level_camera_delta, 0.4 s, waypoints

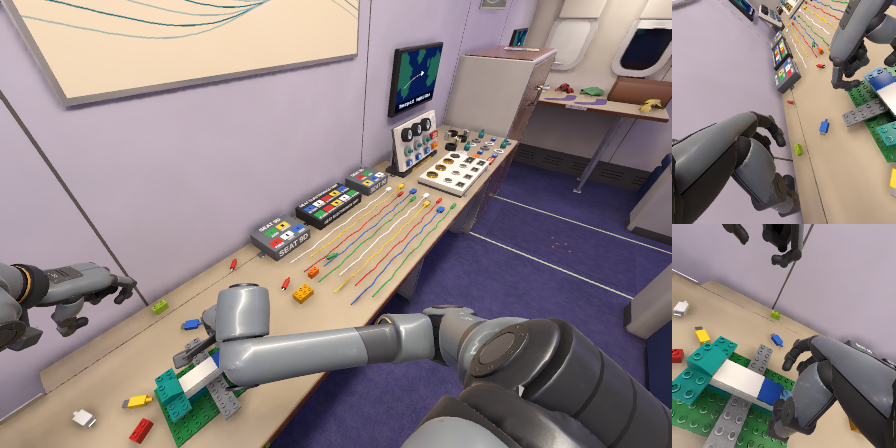R -227 537 286, -8 99 -11, -62 4 79, 26, tips 17 17 108, 27 75 109, 6 45 69, -13 41 62. L -433 437 299, -26 96 6, -37 -5 -93, 26, tips 17 -17 108, 27 -75 109, 6 -44 75, -13 -40 67. Base. Head -38 38. Camera 1389, 0 61 79, 100 0 0

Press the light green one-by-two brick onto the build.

R499525543468467514480t500514500i499486500m500499506r500499505 L473564563503454521501t500500500i500500500m500500500r500500499 B500500500 E500500
